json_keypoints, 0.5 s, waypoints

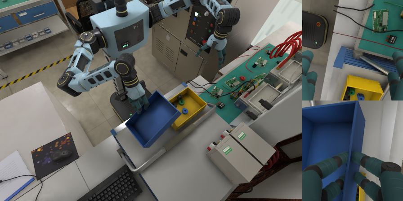R 546 -235 352, 42 -3 -91, -91 1 -42, 0, tips 19 -10 131, 19 6 130, -19 8 131, -19 -8 131. L 540 221 390, 0 0 -100, 97 26 0, 112, tips 19 66 131, 19 -66 131, -19 -66 131, -19 66 131. Camera 838 -410 976, -41 33 -85, 61 79 1
{"right": {"points": [496.3, -231.8, 460.7, 555.4, -234.9, 355.8, 537.2, -234.7, 347.5], "thumb": [18.6, -9.8, 130.6], "index": [18.6, 6.3, 130.1], "middle": [-18.6, 7.6, 130.7], "ring": [-18.6, -8.2, 130.7]}, "left": {"points": [540.8, 220.9, 510.1, 603.8, 238.0, 389.8, 476.7, 203.5, 390.4], "thumb": [18.9, 66.3, 130.9], "index": [18.6, -65.7, 131.2], "middle": [-18.6, -65.7, 131.2], "ring": [-18.6, 65.7, 131.4]}}

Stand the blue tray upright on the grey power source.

{"right": {"points": [506.5, -218.8, 403.5, 557.5, -264.5, 304.4, 538.7, -267.1, 298.0], "thumb": [18.7, -2.7, 127.9], "index": [18.6, -7.6, 123.0], "middle": [-18.6, -6.6, 124.3], "ring": [-18.6, 9.0, 121.9]}, "left": {"points": [540.7, 221.0, 510.1, 603.7, 238.1, 389.9, 476.6, 203.6, 390.4], "index": [18.6, -65.6, 131.3], "middle": [-18.6, -65.6, 131.3], "ring": [-18.6, 65.6, 131.5]}}
